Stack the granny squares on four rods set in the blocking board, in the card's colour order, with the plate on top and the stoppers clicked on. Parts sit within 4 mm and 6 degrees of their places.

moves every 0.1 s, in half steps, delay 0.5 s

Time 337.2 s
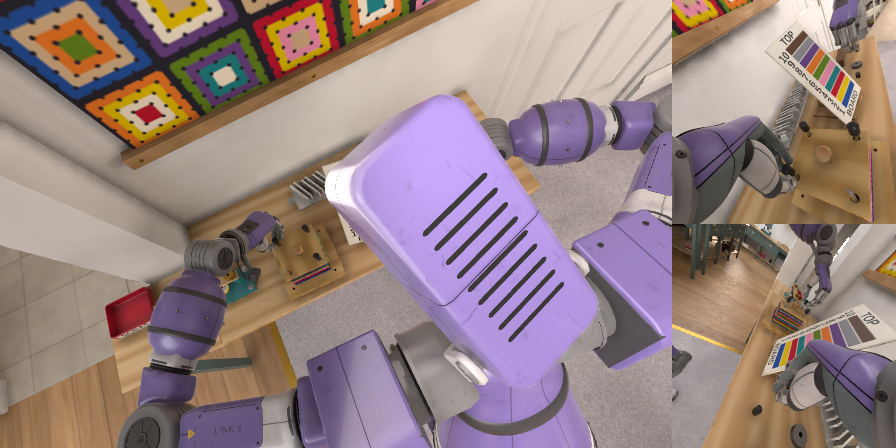C568 R523703337500600500401500483000t516544624i524553626m506550625r490541560e620644338 L429696314500600500463500407020t515472625i524437625m506437625r490459560e411639220

L501476499
L503480500
hold
L500498500
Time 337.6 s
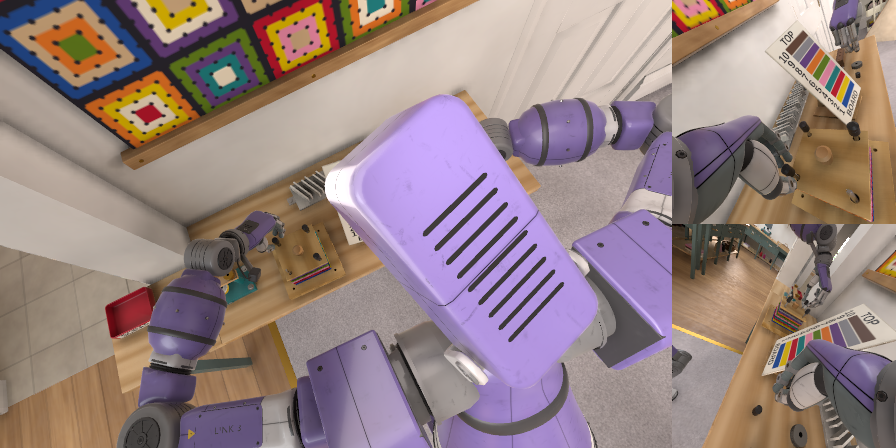C568 R523703337500600500401500483000t516544624i524553626m506550625r490541560e620644338 L429696314500600500463500407021t515472625i524435625m506435626r490460565e411639220

hold
hold
Rm500499500
hold
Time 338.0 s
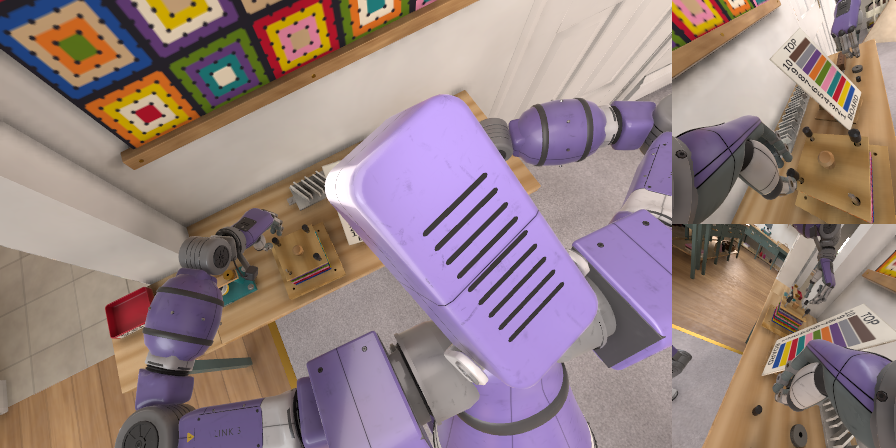C568 R523703337500600500401500483000t516544624i524553626m506550625r490541560e620644338 L429691314500600500463500407021t515472625i524435625m506435626r490460566e411638219

hold
Lt500494500i500505500m500506500
hold
Lt500494500i500505500m500506500
Lt500494500i500505500m500506500
Lt500495500i500505500m500506500
Lt500494500i500506500m500506500
Lt500494500i500506500m500505500
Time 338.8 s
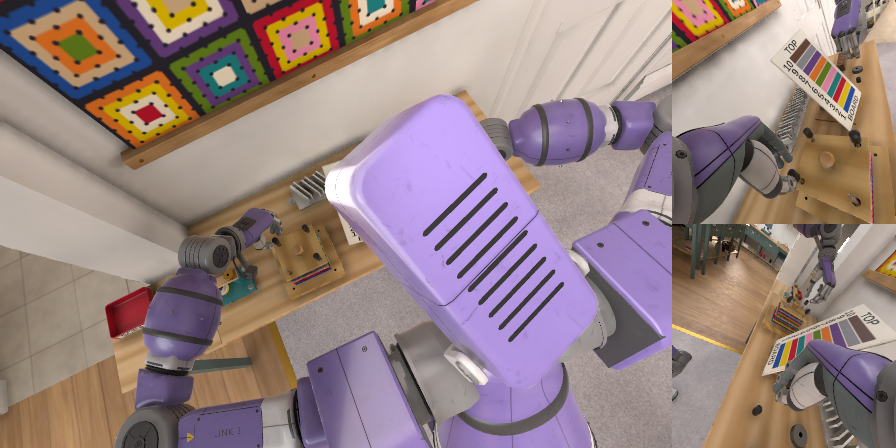C568 R523703337500600500401500483000t516544624i524553626m506551625r490541560e620644338 L429691314500600500463500407013t515468625i524439626m506440626r490460566e411638219

Lt500497499i499502499m500503499
L500502500t500492497i499504498m499505498r500500499
L500504503t501487496i498506498m499506497r500500497
L500508503t501488496
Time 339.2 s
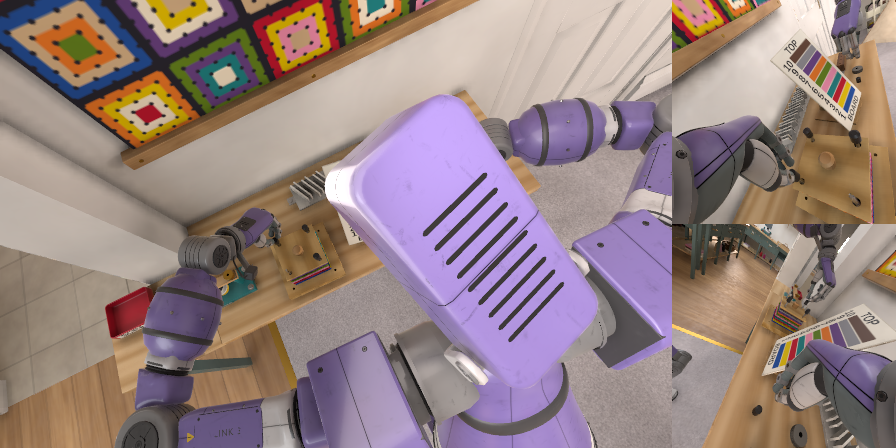C568 R523703337500600500401500483000t516544624i524553626m506551625r490541560e620644338 L429691314500600500463500407001t515461625i524445626m506447626r490460566e411638219

L501508501t500496499i500502500m500502499r500500497
L500508500m500503499r500500497
L500508497t501494497i499503498m500504498
L500510497r500499499
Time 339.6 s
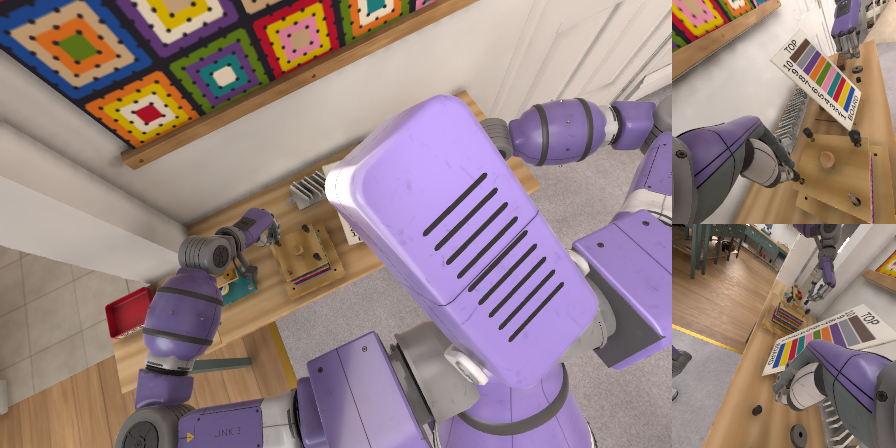C568 R523703337500600500401500483000t516544624i524553626m506551625r490541560e620644338 L429692314500600500463500407000t515457624i524448625m506450625r490460564e411638220

L500512497t501494498i499503499
L498514496
L497516494
L497520494
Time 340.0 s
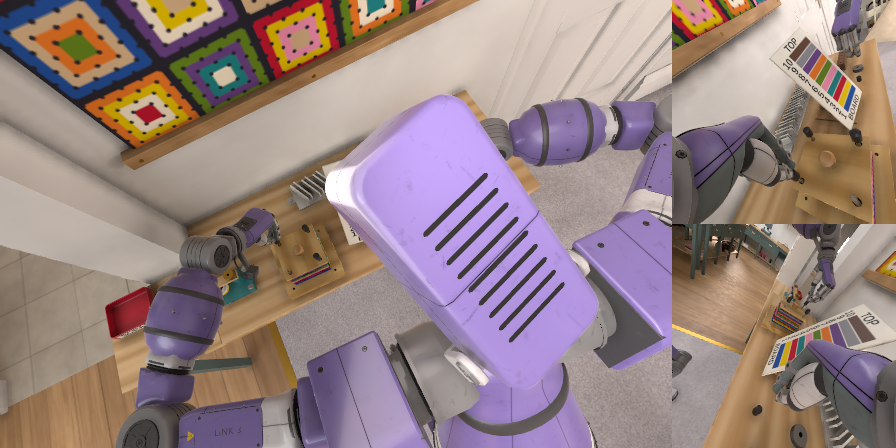C568 R523703337500600500401500483000t516544624i524553626m506551625r490541560e620644338 L429692314500600500463500407000t515457624i524448625m506450625r490460560e411639220

L497524494
L497528494
L497530494
L496534493
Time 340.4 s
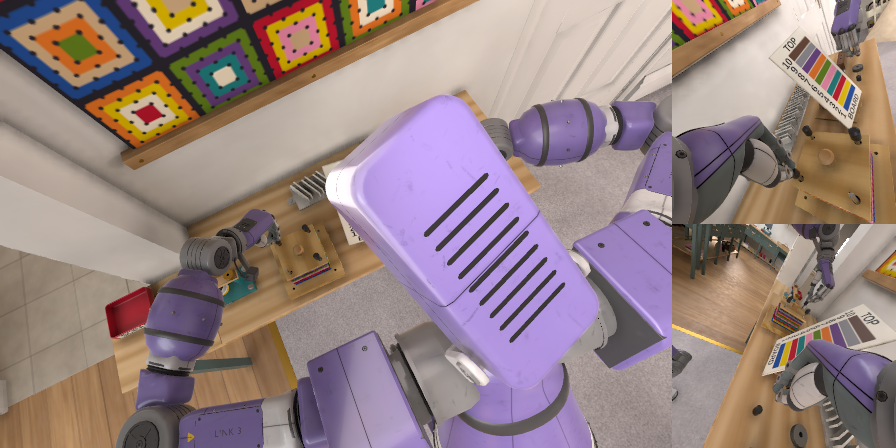C568 R524703337500600500401500483000t516544624i524553626m506551625r490541560e620644338 L429693314500600500463500407000t515456624i524448626m506450625r490459560e411639219

L496538493
L496540493
hold
hold
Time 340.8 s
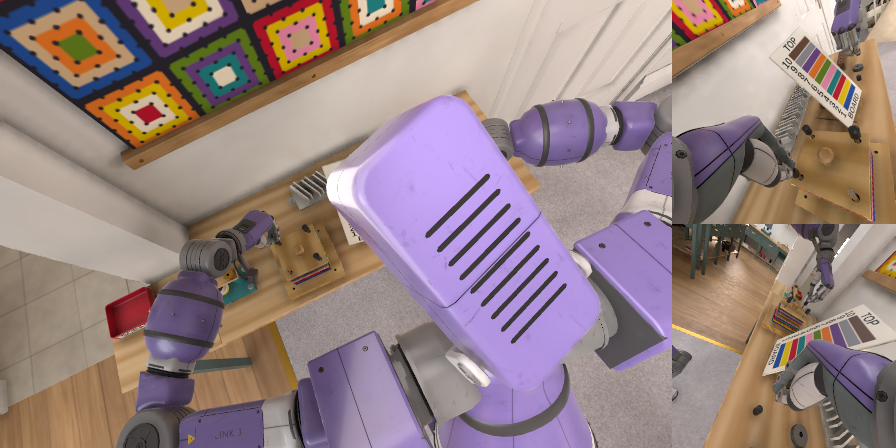C568 R524703337500600501401500483000t516544624i524553626m506551625r490541560e620644338 L429693314500600501463501407000t515456624i524447626m506450625r490459560e411639219

hold
hold
hold
hold
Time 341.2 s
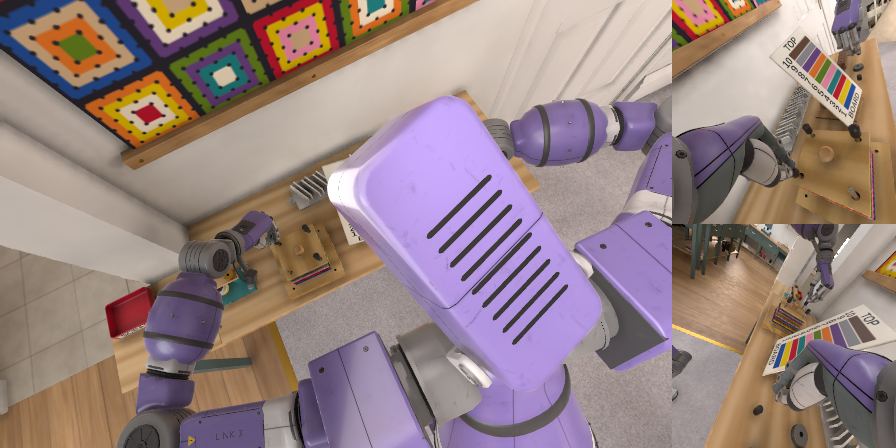C568 R524703337500600501401500483000t516544624i524553626m506551625r490541560e620644338 L428693314500600502463502407000t515456623i524447626m506449625r490459560e411638218

L498542493
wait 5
L500536494
L501530496
L503524500
L503518500
L503512500
L503506500
L504500501
L504496501
L501488501t500493498
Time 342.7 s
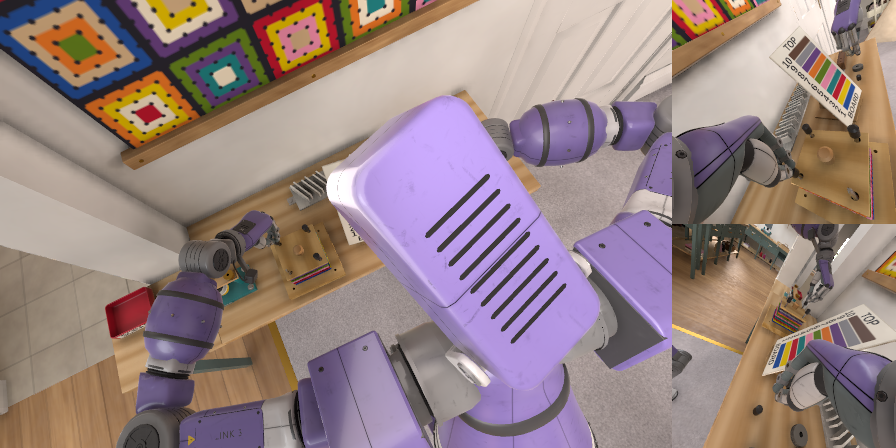C568 R524703337500600501401500483000t516544624i524553626m506551625r490541560e620644338 L429693314500600501463501407000t515456624i524447626m506449625r490459560e411639219

L500480500t500492497i499504498
L500476500t501491497i499505498m500505498r500500499
L500478500t501490496m500505497r500499498
L500488500t501489496i498506498m499506497r500499498
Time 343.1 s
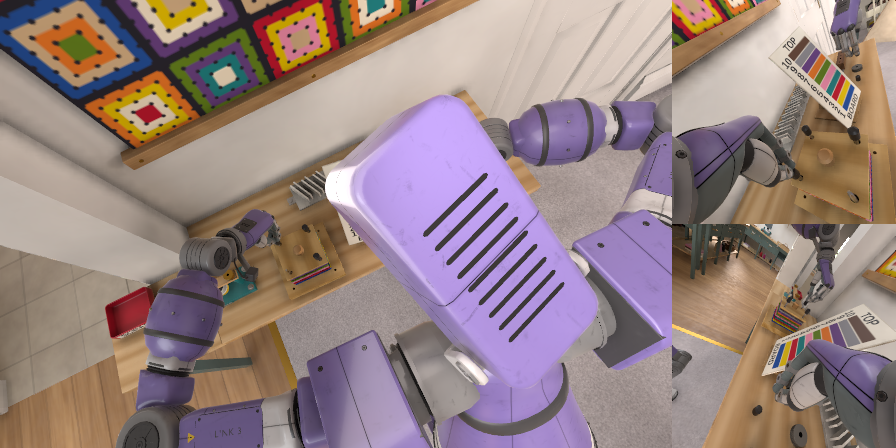C568 R523703337500600500401500483000t516544624i524553626m506551625r490541560e620644338 L429693314500600500463500407000t515457624i524448626m506450625r490459560e411639219

Lr500499498
L500500500t501487495r500500498
Lt501491497i499505498m500505498r500499498
Lt500498499i500502499m500501499
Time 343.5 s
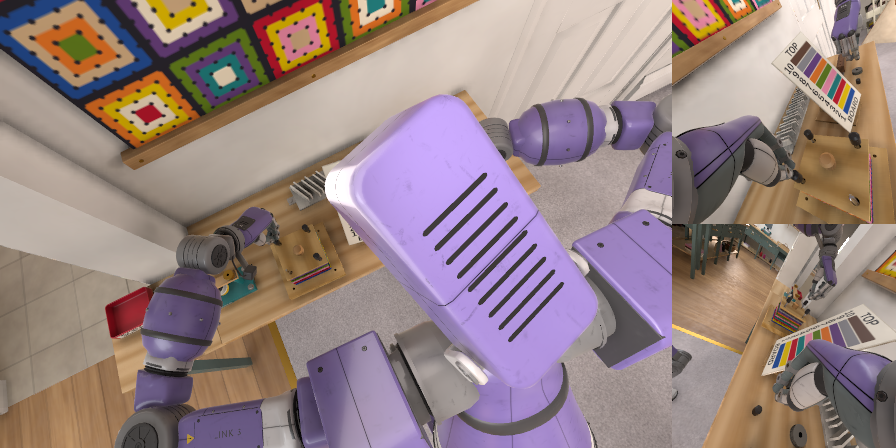C568 R523703337500600501401500483000t516544624i524553626m506551625r490541560e620644338 L429688314500600500463500407000t516456624i524449625m507450625r490459560e411638219

Li500501499m500501499r500500501
Lt500498499r500501503
R500502500 L499498499
R500516500t500497500i499502500m500504500r500500502 L493486496t500504500i500496501m500495500r500501503
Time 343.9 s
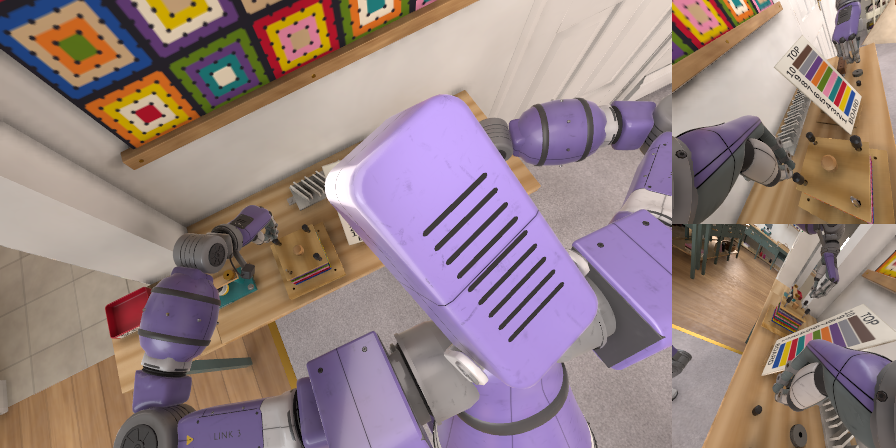C568 R523703337500600501401500483000t516544624i524553626m506551625r490541560e620644338 L429687314500600500463500407000t515456624i523449626m506450625r490458557e411638219

R500532500t499488500i500509500m500512500r500499504 L481470494t500515501i501486501m500484501r500501505
R501548499t499482501i500514500m500517500r500499505 L457460487t499523500i501483500m500482500r500501505
R501560499t499484501i500513500m500514501 L434456480i499483499m500482500r500501505
R500554500m501507500r500500502 L420456472t500511500
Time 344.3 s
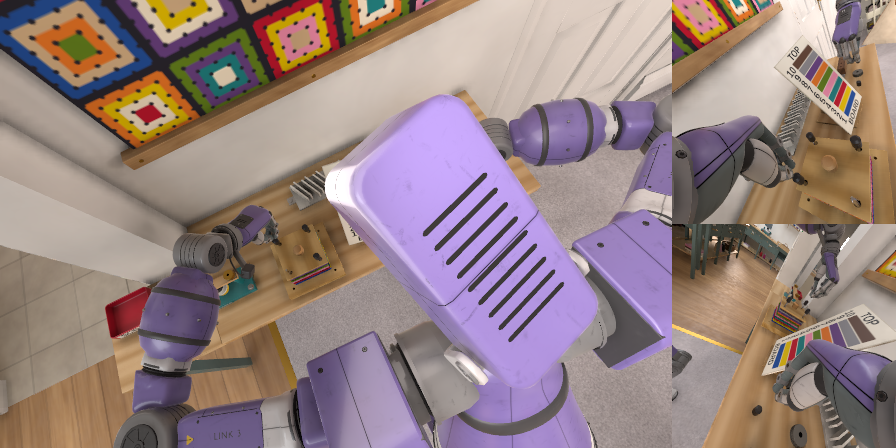C568 R523703337500600500401500483000t516544624i524553626m506551625r490541560e620644338 L429687314500600500463500407000t515457624i524448625m506449625r490458559e411638219

R499538499 L417458469
R500520500500500500500 L425464471
L437472477
L451478482
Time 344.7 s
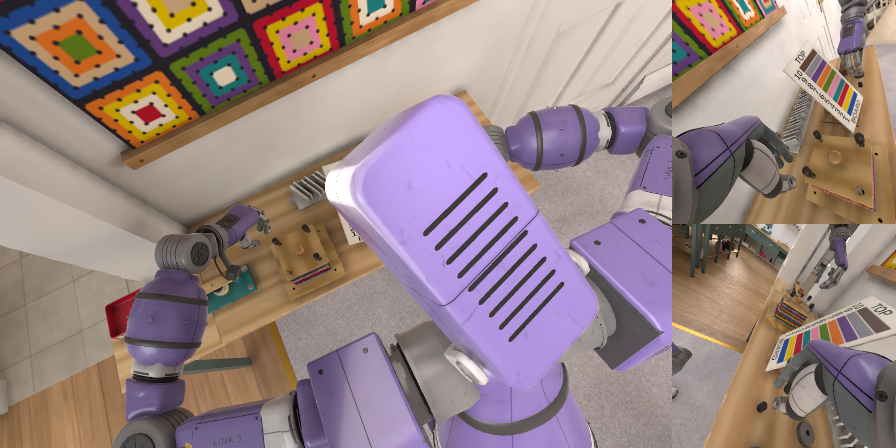C568 R524712337500600500401500483022t515529624i524565626m506566625r490540565e619648338 L421679311500600500463500407030t515476624i525431625m506431625r490459565e412636216

L463482484
L466482487
L467484488
L480492492
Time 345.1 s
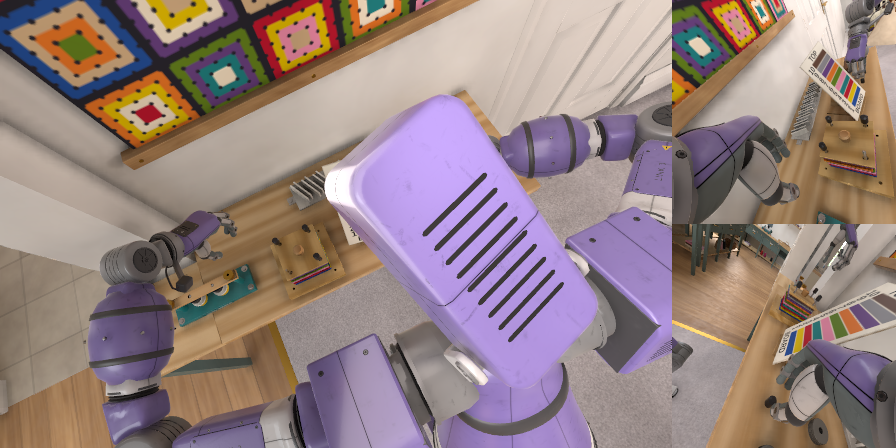C568 R523718337500600500401500483028t515525625i524568626m507568625r490540566e618650338 L404671305500600500463500407039t515481625i523426625m506426625r490460566e412634214

hold
hold
hold
R499512501
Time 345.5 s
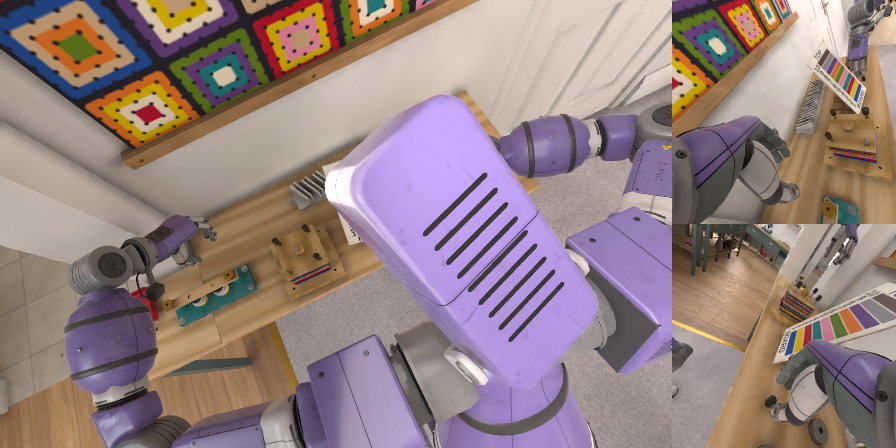C568 R523718337500600500401500483028t515525625i524568626m507568625r490540566e618650338 L397668302500600500463500407039t515481625i523426625m506426625r490460566e412634214

R499524501
R499530501
R499532501
R499530501
R500526500
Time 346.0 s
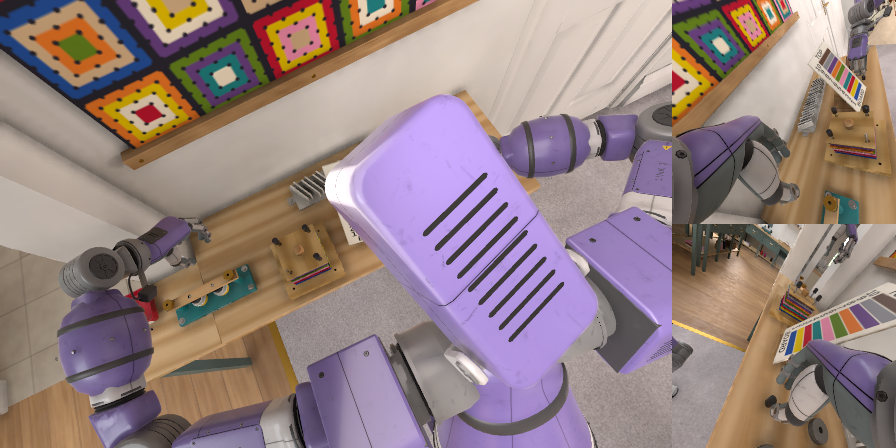C568 R523718337500600500401500483028t515525625i524568626m507568625r490540566e618650338 L397667302500600500463500407039t515481625i523426625m506426625r490460566e412634214

R500516500
hold
hold
hold
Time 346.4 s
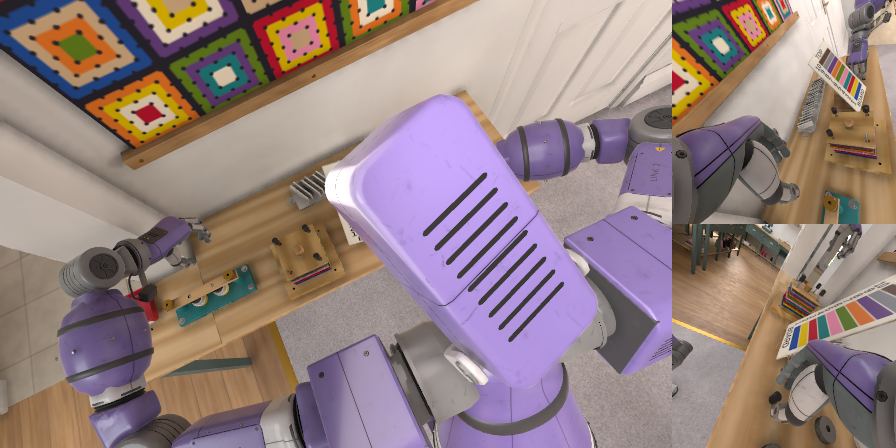C568 R523724337500600500401500483028t515525625i524568626m507568625r490540566e617653338 L397667302500600500463500407039t515481625i523426625m506426625r490460566e412634214

Rt500506500i500494500m500495500
hold
Rt500506500i500494500m500495500
Rt500505500i500494500m500495500
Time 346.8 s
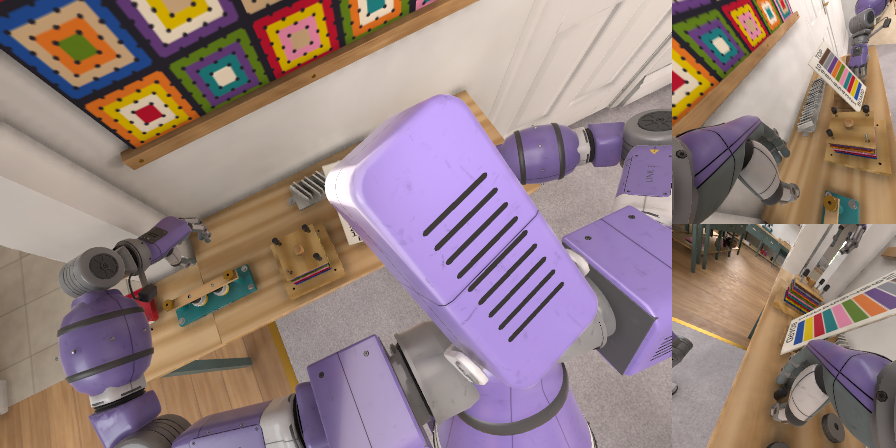C568 R523727337500600500401500483028t515525625i524568626m507568625r490540566e616654338 L397667302500600500463500407039t515481625i523426625m506426625r490460566e412634214

Rt500505500i500494500m500495500
Rt500505500i500494500m500495500
Rt500506500i500494500m500495500
Rt500501499i500499499m500495500
Rt500504499i499496499m499499500
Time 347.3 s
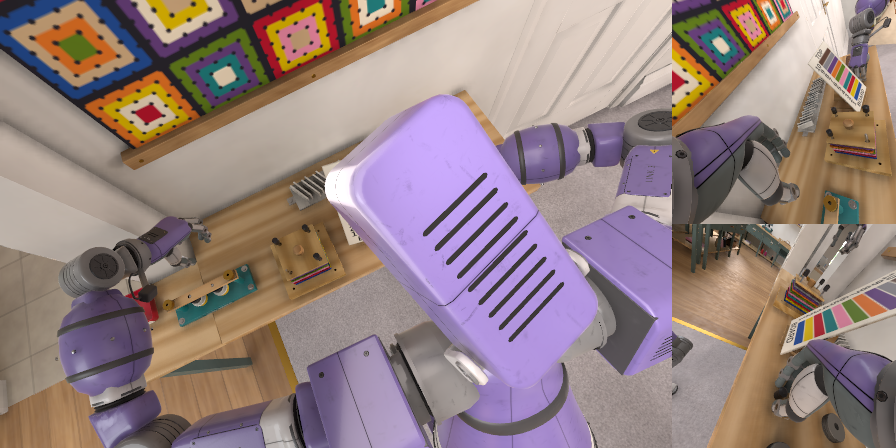C568 R523727337500600500401500483015t515531625i524561626m507562625r490540566e616654338 L397667302500600500463500407039t515481625i523426625m506426625r490460566e412634214

Rt501509497i499495498m499498498r500500499
Rt501513497i499493498m499497498r500500497
Rt501511497i499494498m500497498
R499490499r500500497
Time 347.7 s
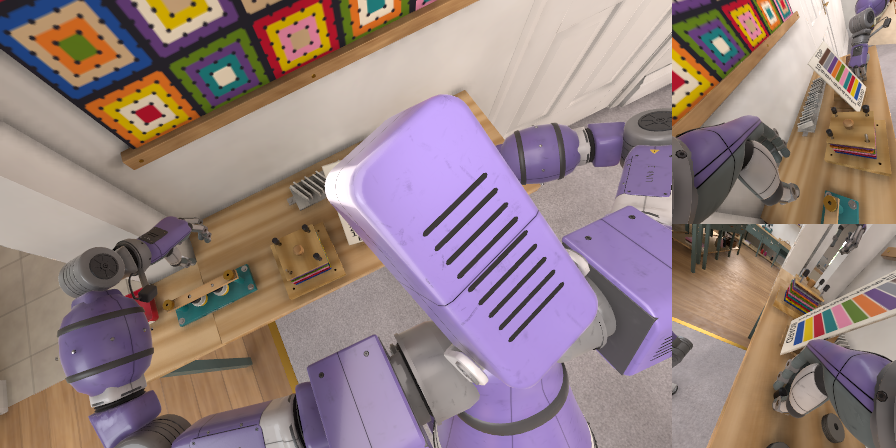C568 R523727337500600500401500483009t515533625i524557626m507556626r490540566e616654338 L397667302500600500463500407039t515481625i523426625m506426625r490460566e412634214

R500474497i498494498r500500497
R497454489t502509497
R492436471500500503500r500501497
R476430456502500504500r500501497
